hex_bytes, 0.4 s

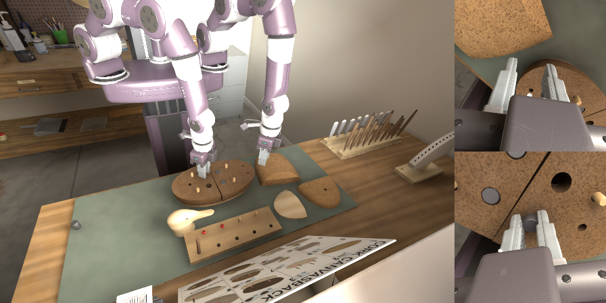R -64 565 534, 0 100 0, -40 0 -92, 19. L 156 523 571, 0 100 0, -41 0 -91, 33. Base. Camera 644, 3 65 76, 100 -4 0

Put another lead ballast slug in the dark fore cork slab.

7FF800814800800800A63800800800800800800A63800800800
